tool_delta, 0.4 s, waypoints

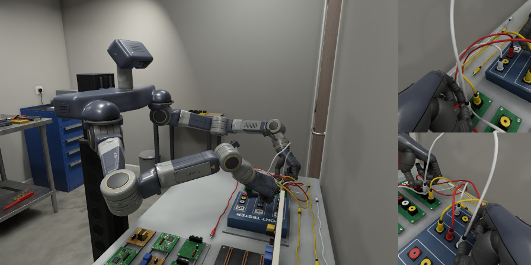R 208 439 788, 6 92 39, 100 -5 -5, 8, tips 18 30 106, 18 64 108, 7 43 72, -10 40 62, -21 38 57. L 329 455 938, -31 92 -24, -64 -2 77, 0, tips 17 -36 104, 19 -58 105, 6 -44 76, -10 -40 63, -21 -39 57. Base. Camera 508, 0 26 97, 100 0 0

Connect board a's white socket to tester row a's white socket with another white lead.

R501500490511459477500t500500500i500499500m500500503r500500502l500500501 L504501488502458499509t500506503i499493503m500501498r500500503l500500503 B500500500
